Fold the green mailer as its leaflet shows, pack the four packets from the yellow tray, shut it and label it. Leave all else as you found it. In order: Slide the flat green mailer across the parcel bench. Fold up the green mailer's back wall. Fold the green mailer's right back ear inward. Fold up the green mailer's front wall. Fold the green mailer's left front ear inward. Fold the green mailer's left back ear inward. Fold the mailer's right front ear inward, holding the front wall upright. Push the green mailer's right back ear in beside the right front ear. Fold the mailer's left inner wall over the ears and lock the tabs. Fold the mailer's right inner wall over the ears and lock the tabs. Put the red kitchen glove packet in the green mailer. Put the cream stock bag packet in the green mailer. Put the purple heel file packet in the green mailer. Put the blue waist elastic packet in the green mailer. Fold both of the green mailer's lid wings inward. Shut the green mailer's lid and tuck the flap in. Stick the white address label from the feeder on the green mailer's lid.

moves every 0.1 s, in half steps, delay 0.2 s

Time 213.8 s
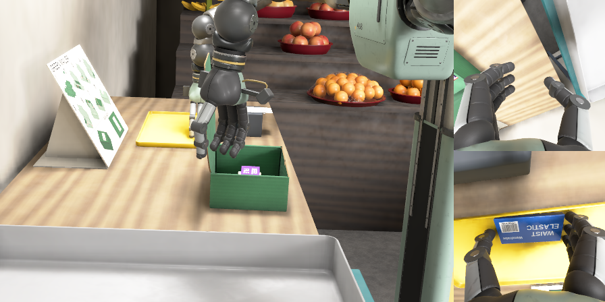C515 R483628777500600500499500400117t500431645i523563647m500566647r477566647e540517804 L496582556486599498443490419050t500535645i523467646m500467647r477467646e575493541

Rt500503500i500495500m500496500r500496500
Rt500504500i500495501m500496500r500496500
Rt500500499i500499501m500496500r500496500
Rt500499500m500496500r500496500
Rm500496500r500496500
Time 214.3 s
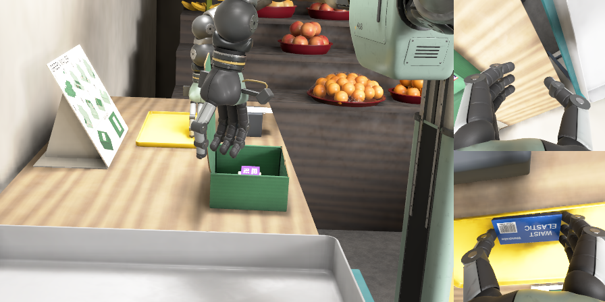C515 R483628777500600500499500400109t500433645i523559647m500560647r477560647e540517804 L496582556486599498443490419050t500535645i523467646m500467647r477467646e575493541

Ri500501500m500496500r500501500
Rm500495500
Rt500507501i500499500m500499500r500499500
Rt500512501i500497500m500498500r500495500
Rt500516502i500494501m500496501r500493501
Rm500492501r500493501
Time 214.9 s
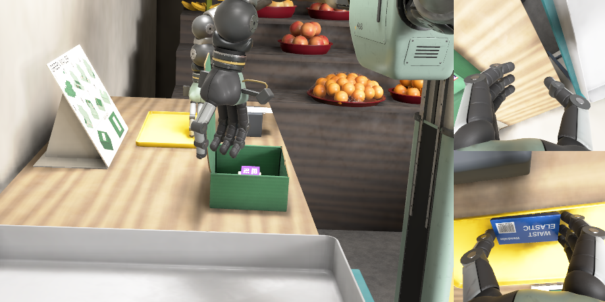C515 R483628777500600500499500400107t500433645i523559647m500558646r477559647e540517804 L496582556486599498443490419050t500535645i523467646m500467647r477467646e575493541

Ri500492501m500490501r500491501
hold
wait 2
R503484500
R503470500
R502462499
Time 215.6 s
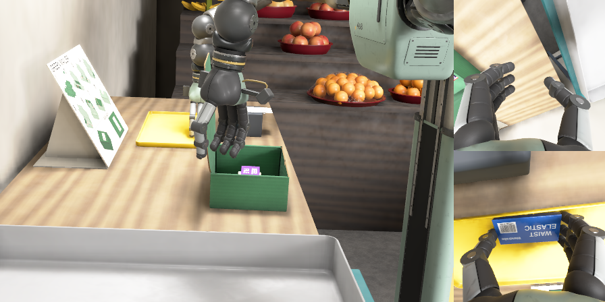C515 R483627777500600500499500400104t500436645i523557647m500557646r477558647e541516804 L496582556486599498443490419050t500535645i523467646m500467647r477467646e575493541

R502464499
R502478499
hold
hold
hold
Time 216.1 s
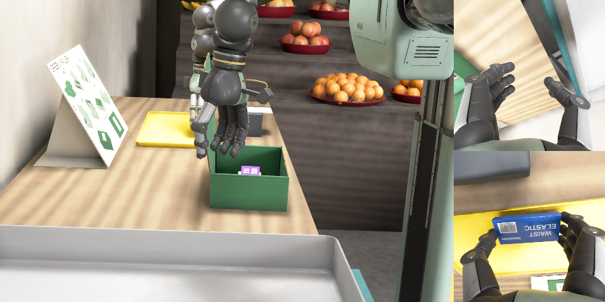C515 R483620777500600500499500400104t500436645i523557647m500557646r477557647e542515806 L496581556486599498443490419050t500535645i523467646m500467647r477467646e575493541

R504450502495500509500
R508404497489500519500
R517400469485500527500
R522426434485500527500
R528458399
